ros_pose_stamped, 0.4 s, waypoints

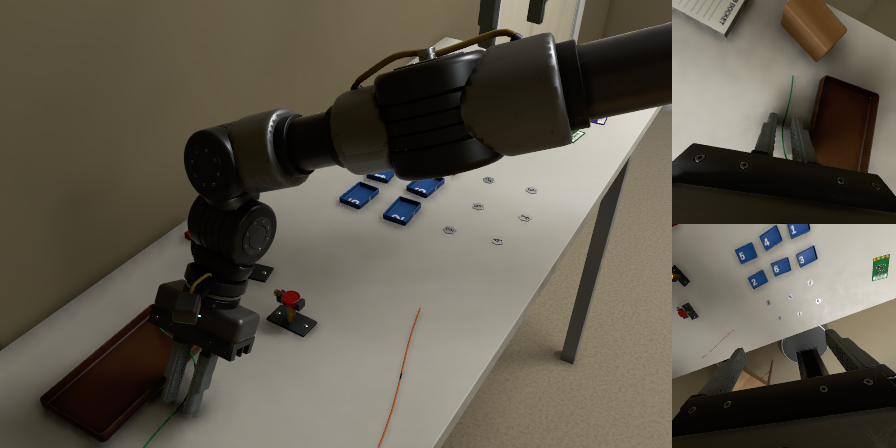R 506 100 316, 0 0 -100, 0 -100 0, 110. L 562 641 19, -5 50 -86, 97 25 9, 20. Camera 61 931 661, 54 -60 -59, -74 -67 0
right_pose: {position: {x: 0.5059, y: 0.1003, z: 0.3157}, orientation: {x: 1.000, y: 0.000, z: 0.000, w: 0.000}}
right_gripper: {position: 0.1100}
left_pose: {position: {x: 0.5621, y: 0.6406, z: 0.0187}, orientation: {x: -0.583, y: -0.769, z: -0.193, w: 0.179}}
left_gripper: {position: 0.0199}

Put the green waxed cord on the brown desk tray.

right_pose: {position: {x: 0.5060, y: 0.1002, z: 0.3157}, orientation: {x: 1.000, y: 0.000, z: 0.000, w: 0.000}}
left_pose: {position: {x: 0.5628, y: 0.6402, z: 0.0162}, orientation: {x: -0.583, y: -0.769, z: -0.193, w: 0.179}}
